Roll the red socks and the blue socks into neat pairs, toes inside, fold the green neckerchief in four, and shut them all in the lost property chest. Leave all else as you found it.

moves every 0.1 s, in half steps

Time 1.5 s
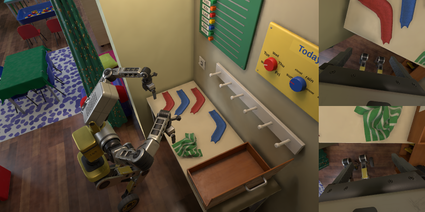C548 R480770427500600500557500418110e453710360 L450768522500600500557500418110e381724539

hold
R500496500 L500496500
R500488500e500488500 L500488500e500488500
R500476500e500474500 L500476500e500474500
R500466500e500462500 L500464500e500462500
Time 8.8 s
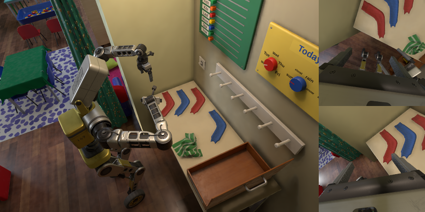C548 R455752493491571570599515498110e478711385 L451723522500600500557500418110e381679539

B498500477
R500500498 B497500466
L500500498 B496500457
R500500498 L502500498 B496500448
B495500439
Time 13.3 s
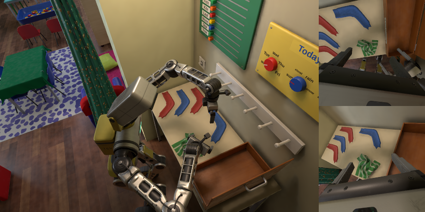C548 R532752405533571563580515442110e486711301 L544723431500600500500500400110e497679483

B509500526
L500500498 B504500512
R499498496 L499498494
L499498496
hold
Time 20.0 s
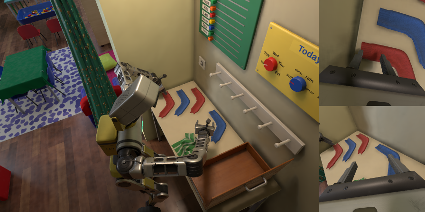C548 R543775451521547586597500476090e511708348 L476806563535593513535500406050e407708533

hold
L500510500
L500524500
L502536500
L500540500
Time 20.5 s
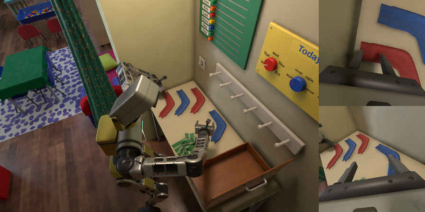C548 R543775451521547586597500476090e511708348 L476811563535593513535500406050e410709534

L500538500
L500530498500500500497
L500520500
L500512500
L498510500500500500490
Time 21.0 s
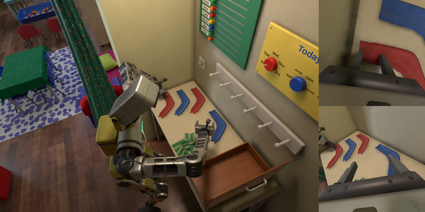C548 R543774451521547586597500476090e511708348 L476817563536593513535500406038e415711535

L498510500500500500490
L496510499500500502494
hold
hold
hold
L498510500500500502490
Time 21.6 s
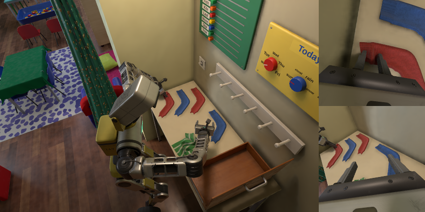C548 R543775451521547586597500476090e511708348 L476817563536592514535500406032e415711535

L498510500500500502490
L496508499500500502495
hold
hold
hold
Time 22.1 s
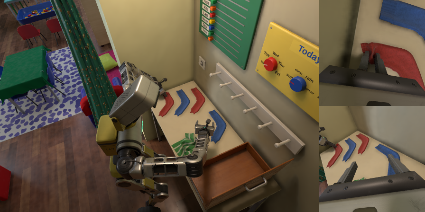C548 R543775451521547586597500476090e511708348 L476817563536592514535500406018e415711535

L498508500498500502491
L498508500498500502491
L498508500500500502497
hold
hold
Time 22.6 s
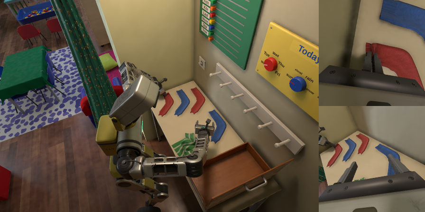C548 R543774451521547586597500476090e511708348 L476817564536592514535500406005e415711535

hold
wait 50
L499494496500502500500
L500476492501502496500
L504442491502504490500
L507412487504504484500
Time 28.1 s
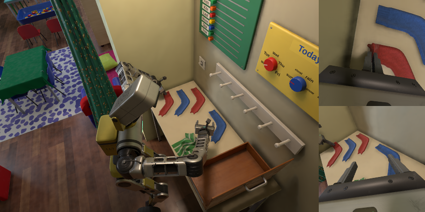C548 R543775452521547586597500476090e511708348 L476811562539591514534500406005e409709534

L510388484505506479500
L514374483508508473500
L520366482509510469500
L529366480509510469500
L542372479507510471500e452502467
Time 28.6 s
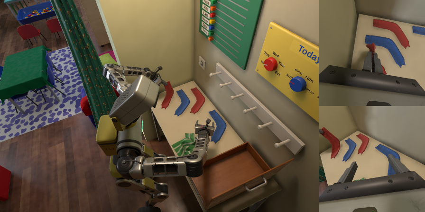C548 R543775451521547586597500477090e511708348 L482774557562577517526500403005e389702523

Re500500500 L553380475506508473500e472508479
L567400466505506477500
L578424454504506482500
L588450438503504488500e541490528
L593472425501502494500e555510539
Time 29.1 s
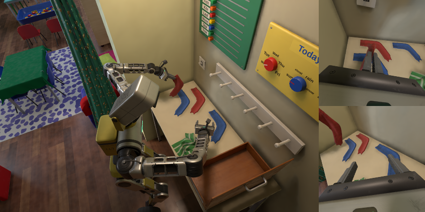C548 R543775451521547586597500477090e511708348 L499754547574565516521500402005e390701523

Re500500500 L597488415e573528547
L599494414500500498500e591532549
L600500412e606532547
L598498411
L598498411
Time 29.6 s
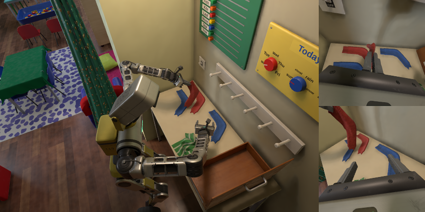C548 R543775451521547586597500476090e511708348 L528752522575565516521500402005e416708535

L595500415
L585506433
L569514456
L546524494500500502500
L527536527499498504500
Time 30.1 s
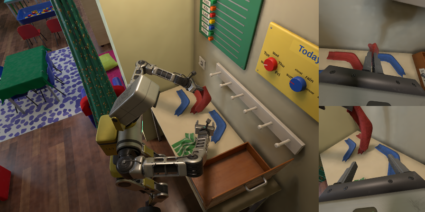C548 R543775451521547586597500476090e511708348 L546755510574565516521500402005e442712537

L510550554496498507500
L503562568496496509500
L501570578497496514500
L502578580496494516500
L502582582496494518500
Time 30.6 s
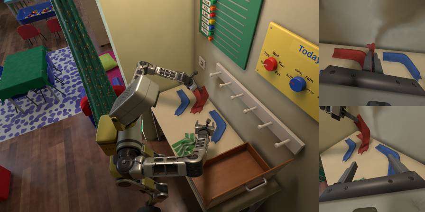C548 R543775451521547586597500476090e511708348 L548774530565574517526499403005e444714537

L500582580496494520500
L497582577494494519500
L496582573494494517500e539514490
L492580570496492516500
L491576566496492516500
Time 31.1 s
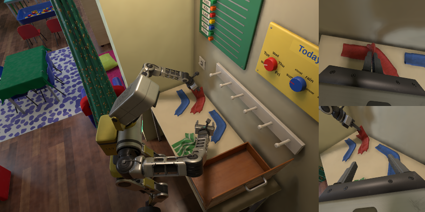C548 R543775451521547586597500476090e511708348 L547796550551584516532499405005e453718534

L489570557496494516500
L491558547497496514500
L492542533498498510500
L495526521499498506500
L498512510
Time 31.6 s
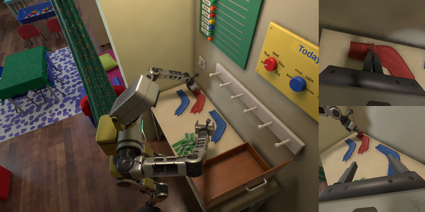C548 R543775451521547586597500476090e511708348 L545808560543589515534500406005e461725530

hold
hold
hold
L499508504
L498520508
L498530508
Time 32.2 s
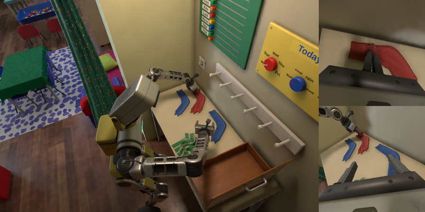C548 R543775451521547586597500476090e511708348 L544810561543589515534500406005e462726530

L497532512500500500512
L495522513
L492510517500500500538
L493502521
L492502525500500500515
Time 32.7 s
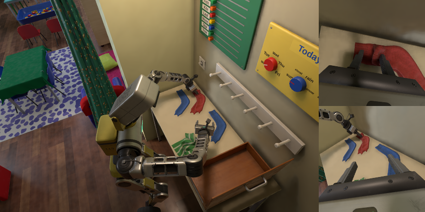C548 R543775451521547586597500476090e511708348 L543815565543589515534500406047e463730528

L493502521
L495504515
L496508507
L499508504
L500508500
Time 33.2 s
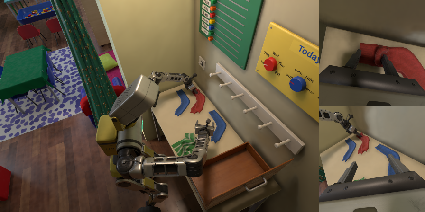C548 R543775451521547586597500476090e511708348 L542816568543589515534499406061e464732527

hold
hold
L500506502502500502489
hold
hold
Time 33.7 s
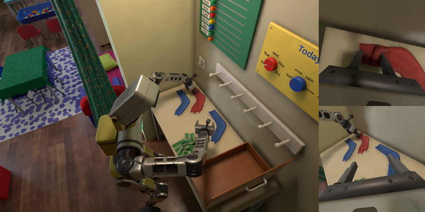C548 R543775451521547586597500476090e511708348 L542816568543589515534499406050e465733526

L498506502502500500500
L498506502502500500485
hold
hold
L498506502502500502486
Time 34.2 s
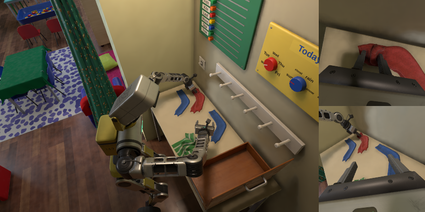C548 R543775451521547586597500476090e511708348 L542816568543589515534499406023e464732527

hold
hold
hold
L498506502500500502487
hold
hold
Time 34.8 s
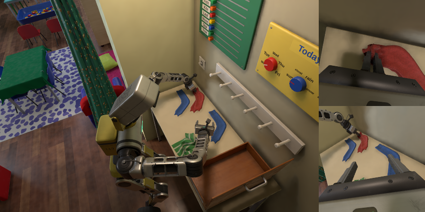C548 R543775451521547586597500476090e511708348 L542816568543589515534499406009e464733526

L498504500502500500500
hold
hold
hold
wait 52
L499494496500498500500
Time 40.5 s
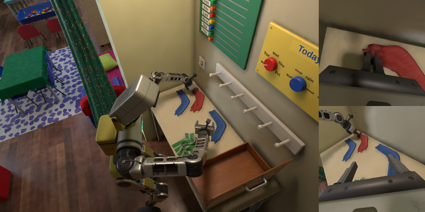C548 R543775451521547586597500476090e511708348 L542816568543589516534500406009e464732527

L500478492
L501450486502494498500e476448523
L501428476505490495500e464436531
L501412459506486493500
L504406446506482493500
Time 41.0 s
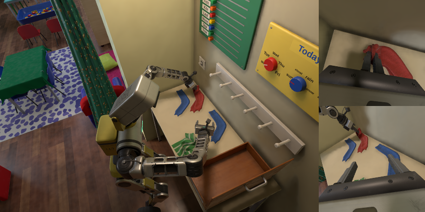C548 R543775451521547586597500477090e511708348 L542802562544587522541502409008e456720533

L508404436508478492500
L512408429509478490500
L513410423509478488500
L513412423509476488500
L511414423509476488500
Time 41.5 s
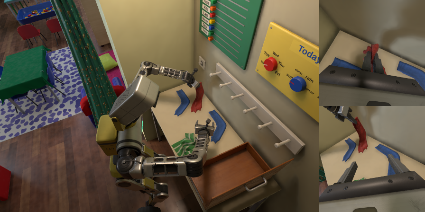C548 R543775451521547586597500477090e511708348 L545777544546580538559504419008e451714535

L509416422509476490500
L507420422509476490500
L506422421509476490500
L503426423509478490500e556484480
L503426423509478490500e561482473
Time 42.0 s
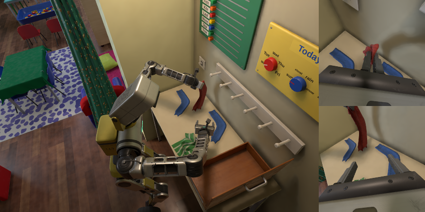C548 R543775451521547586597500476090e511708348 L547755523545572554575503434008e461711532

L503434425510480492500e567482466
Re500500500 L504442427508482492500e566482462
L504452429506484493500
L503460431505488495500
L505466431505490497500
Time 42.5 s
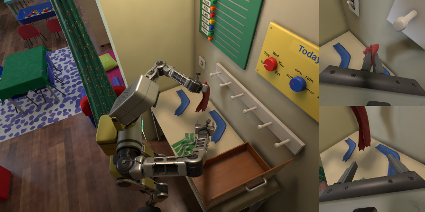C548 R543775451521547586597500476090e511708348 L548740503540565565584501446008e478707522

L507470434503492497500e552474450
L505474440503492497500e543468454
L505476452503494497500e534466458
L502484466502496498500e521472472
L502490480e513478480
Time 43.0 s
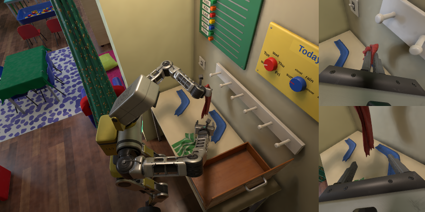C548 R543775451521547586597500476090e511708348 L549734489538562569588500452008e489700511

L500496490500498500500
hold
hold
hold
hold
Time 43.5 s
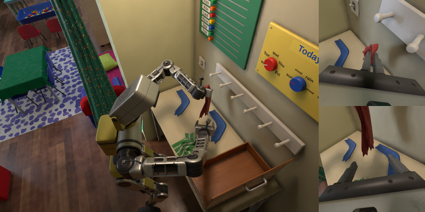C548 R543775451521547586597500476090e511708348 L549733487537562569588500453008e489698510

hold
hold
hold
hold
hold
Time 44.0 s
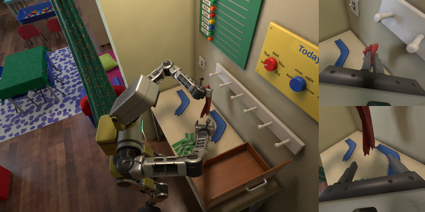C548 R543775451521547586597500476090e511708348 L549733487537562569588500452008e489698510

hold
hold
hold
hold
hold
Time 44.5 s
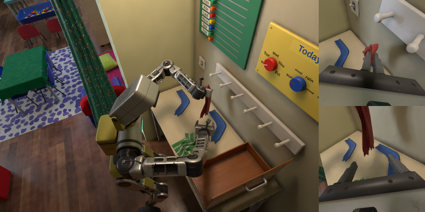C548 R543775451521547586597500476090e511708348 L549733487537562569588500452008e489698510

hold
hold
hold
hold
hold
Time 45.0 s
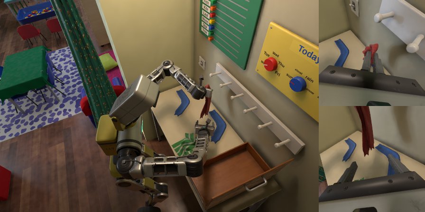C548 R543775451521547586597500476090e511708348 L549733487537562569588500452008e489698510

hold
hold
hold
R490502518502502500500e497564475 Le500500500
R491502521500506502500
R497502512498510502500
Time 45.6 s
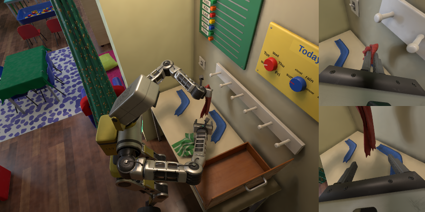C548 R542775454523548585596501474090e510720344 L549733487537562569588500452008e489698510

R498498518498514500500
R489502539496522501500
R484502554496530501500
R484502552496532501500
R488500542498526502500
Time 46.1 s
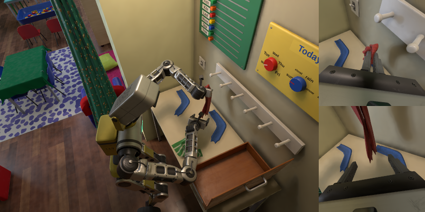C548 R539775465540551576588501453090e503744351 L549733487537562569588500452008e489698510

R491498531498518500500
hold
hold
R500500500500500500500
hold
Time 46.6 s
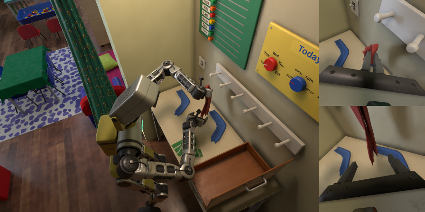C548 R538775468545552573585500448090e501747356 L549733487537562569588500452008e489698510

hold
R507506506502500498500
R513514515
R521522527505502497500
R527526535505504495487
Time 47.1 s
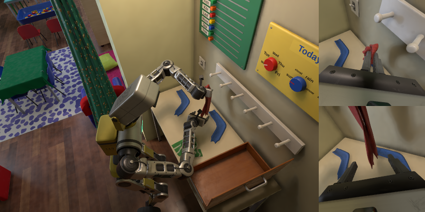C548 R541779472546549574585500447088e500748360 L549733487537562569588500452008e489698510

R528528539505502497500
R526524539502500498485
R522520532
R515516524
R508508512
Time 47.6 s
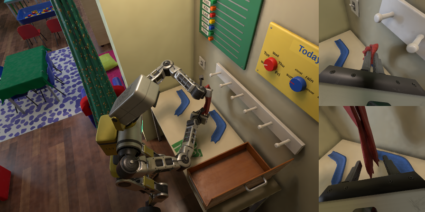C548 R547784480547547575585500447062e497748371 L549733487537562569588500452008e489698510

hold
hold
R502500500500500500482
hold
hold
hold
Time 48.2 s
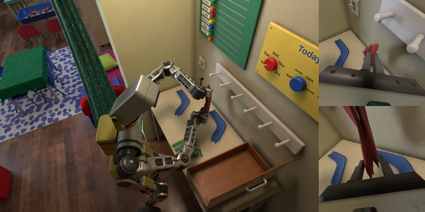C548 R547784481547547575585500447044e497748372 L549733487537562569588500452008e489698510

R500500500500500500481
hold
hold
hold
R500500500500500500483
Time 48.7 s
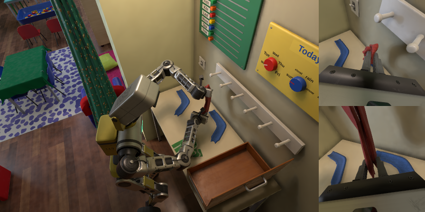C548 R547784481547547575585500447025e497748372 L549733487537562569588500452008e489698510

hold
hold
hold
R500500500500500500495
hold
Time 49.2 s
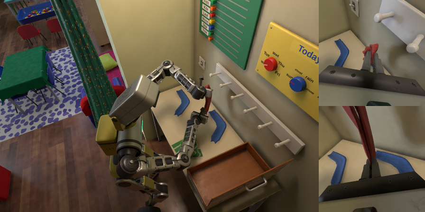C548 R547784481547547575585500447004e497748372 L549733487537562569588500452008e489698510

hold
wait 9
R498500498510506510500 L499500494
R497500493519510523500 L497500485e504488493
R497500487534518540500 L492500474498500500500e508480483
R495498485546524558500 L488498462496500499500e509474479
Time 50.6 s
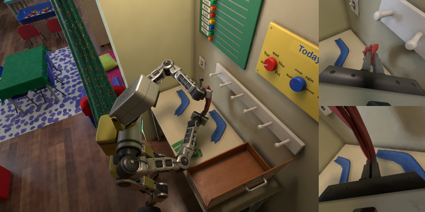C548 R547784479545544577579521442004e496751370 L548733484537562569588500452008e490696508

R494502482552526569500 L487500456494500499500e512474474
R496500483553526574500 L489502457494498499500e512474472
R496500483552526577500 L490506461492498498500e511486478
R495500485550526579500 L494506464490500498500
R497500487547524580500e473530492 L495508466490500498500
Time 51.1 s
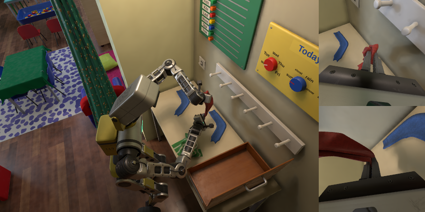C548 R545784475538534586525586455004e490760364 L546734474538565565588496453008e493692502

R496500489545524582500e472530498 L497510469488498497500
R496500491543524583500 L498514473486498497500
R497500493540526585500 L501516480486498497500
R499500496538526585500 L504516484486498497500
R498500498536526586500 L505516489484498496500
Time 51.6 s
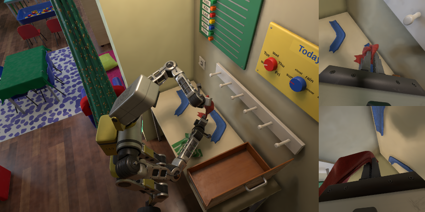C548 R545784472534528590447585494004e482767366 L546737467539572558589488456008e495694501

R500500500534526586500 L505516495484500496500
R500500500534526586500 L505516497484500496500
R500502500534526588500 L504516501482498496500
R500500500534526588500 L503516503482498496500
R500500500534528588500e481506518 L499516506482498496500
